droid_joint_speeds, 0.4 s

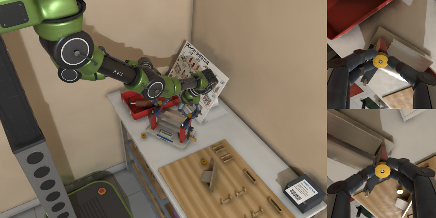R joints -3 39 36 23 -108 36, 605 -152 150, 0 0 -100, 85 -53 0, 18, tips 0 -18 145, 12 16 146, -12 17 146. L joints -23 8 84 14 -54 158, 533 5 151, 0 0 -100, 75 -66 0, 18, tips 0 18 143, 12 -16 145, -12 -18 145. Torso joints 830. Base. Camera -94 -996 1223, 39 61 -69, 84 -55 0

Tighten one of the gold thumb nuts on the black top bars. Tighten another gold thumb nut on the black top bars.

[0.11, -0.48, 0.81, 0.60, 0.70, 1.66, 0.98, 0.000, 0.004, -0.001, 0.000, 0.000, 0.000, 0.000, -0.005, -0.003, 0.19, 0.28, -0.36, 0.89, -0.98, -2.03, 0.98, 0.000, -0.004, 0.000, 0.000, 0.001, 0.002, 0.000, 0.000, 0.001, 0.000, 0.000, 0.000, 0.000]
